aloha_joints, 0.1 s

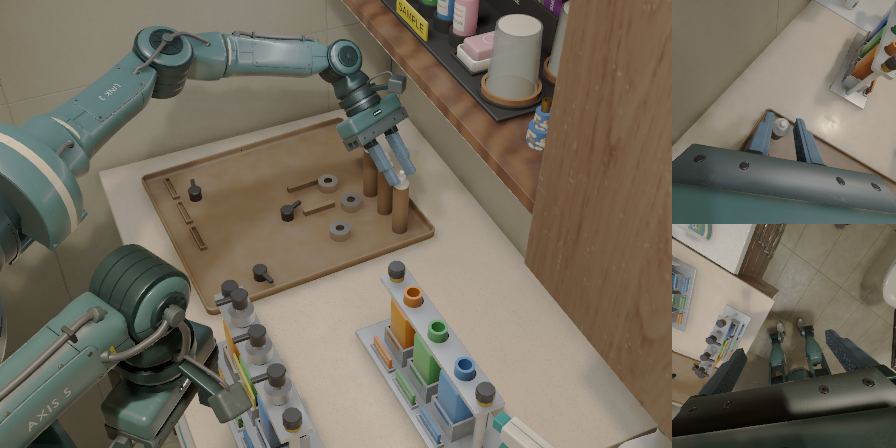R joints 119 15 -92 87 118 -97 74, 416 -9 353, 0 0 -100, 0 -100 0, 110. L joints 34 92 -58 49 152 -62 -85, 383 706 131, 62 -25 -74, -37 -93 0, 28. Torso joints 463. Base. Camera 750 -380 1063, -30 67 -67, 92 39 -2
[0.585, 1.598, -1.009, 0.848, 2.651, -1.081, -1.483, 0.26, 2.081, 0.260, -1.605, 1.526, 2.061, -1.687, 1.287, 1.00, 0.463, 0.000, 0.000, 0.000]

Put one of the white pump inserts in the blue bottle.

[0.581, 1.590, -1.013, 0.839, 2.657, -1.078, -1.492, 0.26, 2.081, 0.260, -1.605, 1.526, 2.061, -1.687, 1.287, 1.00, 0.464, 0.000, 0.000, 0.000]
